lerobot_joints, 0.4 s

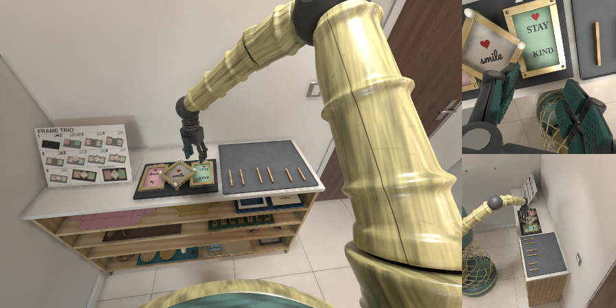R joints 129 4 37 94 -41 -50 84, 752 54 202, 1 0 -100, -53 -85 0, 60. Torso joints 714. Base. Head -9 40. Camera 133 -13 721, 75 -11 -65, -15 -99 0
{"j1.pos": 129.3, "j2.pos": 3.7, "j3.pos": 36.8, "j4.pos": 94.3, "j5.pos": -41.0, "j6.pos": -49.9, "j7.pos": 83.8, "grip.pos": 53, "t1.pos": 713.6, "forward.pos": 0.0, "left.pos": 0.0, "turn_left.pos": 0.0, "pan.pos": -8.5, "tilt.pos": 40.4}

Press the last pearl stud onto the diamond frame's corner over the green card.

{"j1.pos": 129.7, "j2.pos": 3.9, "j3.pos": 36.9, "j4.pos": 94.7, "j5.pos": -40.6, "j6.pos": -50.4, "j7.pos": 83.7, "grip.pos": 53, "t1.pos": 713.6, "forward.pos": 0.0, "left.pos": 0.0, "turn_left.pos": 0.0, "pan.pos": -8.4, "tilt.pos": 40.4}
